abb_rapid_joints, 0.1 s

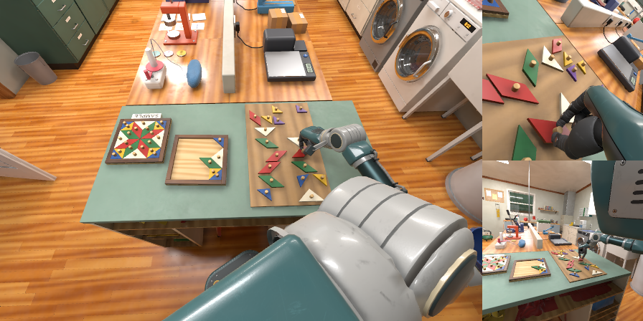R joints -34 36 32 108 48 -54 -6, 336 -465 49, -1 -1 -100, 99 -14 0, 1, tips 15 34 124, 16 57 126, 6 43 70, -10 40 62, -21 39 57. Torso joints 851. Base. Head -32 60. Camera 107 -40 695, 42 -26 -87, -52 -85 0
MoveAbsJ [-34.2,36.0,32.2,108.4,48.2,-53.6,-6.2], vmax, fine, tool0;
g_MoveTo 0.9;
Set_thumb [15.1,34.2,124.3];
Set_index [15.9,56.8,125.7];
Set_middle [6.3,43.4,70.4];
Set_ring [-9.6,40.1,62.2];
Set_little [-21.1,39.0,56.6];
Set_torso [850.6];
Set_base [0.0,0.0,0.0];
Set_head [-31.6,60.3];

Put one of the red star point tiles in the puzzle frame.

MoveAbsJ [-33.7,36.5,32.5,111.5,47.0,-56.5,-3.2], vmax, fine, tool0;
g_MoveTo 0.3;
Set_thumb [16.0,40.3,122.5];
Set_index [16.9,51.0,123.9];
Set_middle [6.1,43.4,68.8];
Set_ring [-9.6,40.7,61.1];
Set_little [-21.0,38.9,56.2];
Set_base [-0.2,-0.1,0.0];
